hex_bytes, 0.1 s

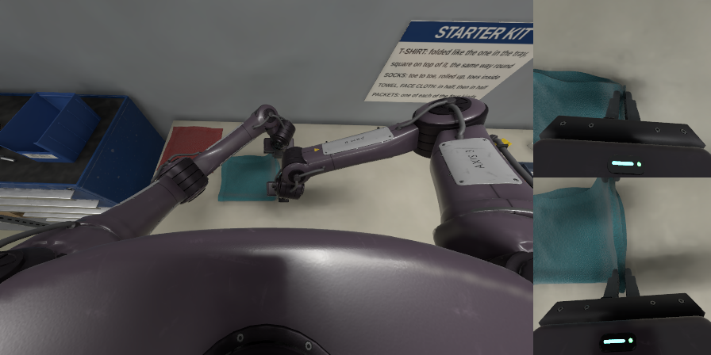R 50 643 268, -6 94 34, 100 5 4, 10. L 39 641 438, -6 96 28, 100 5 4, 9. Base. Head 0 63. Camera 713, 0 89 45, 100 0 0

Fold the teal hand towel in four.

8297B1799800800800EED8297B1799800800800F2C800800800800800
